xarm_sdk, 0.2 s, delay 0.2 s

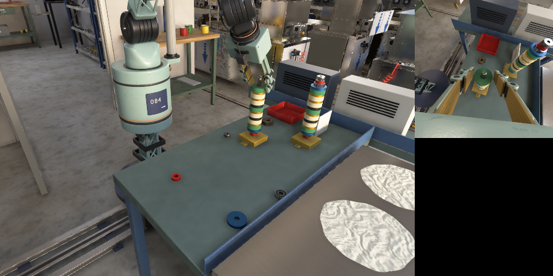R 651 143 254, -11 56 -82, 98 18 -1, 65. Camera 1252 -669 609, -63 58 -52, 67 74 2
arm.set_servo_cartesian([651.4, 142.9, 253.9, -179.6, -34.8, 99.9])
arm.set_gripper_position(313)

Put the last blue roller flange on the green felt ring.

arm.set_servo_cartesian([652.2, 135.8, 256.4, -179.6, -34.7, 100.0])
arm.set_gripper_position(334)
